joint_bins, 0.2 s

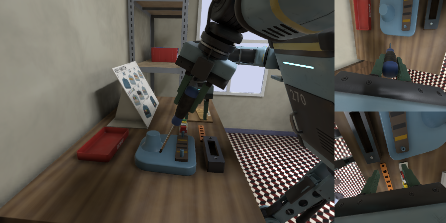R joints 118 28 -92 109 -88 89 -8, 442 -81 113, -2 0 -100, 100 0 -2, 56. L joints 150 54 -110 123 94 -68 145, 483 199 241, 37 -18 -91, -89 20 -41, 29. Torso joints 410. Base. Camera 487 644 364, 8 -95 -31, -100 -9 2

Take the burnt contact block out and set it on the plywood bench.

127 100 129 99 127 129 127 131 128 128 128 128 128 128 128 0 128 128 128 128
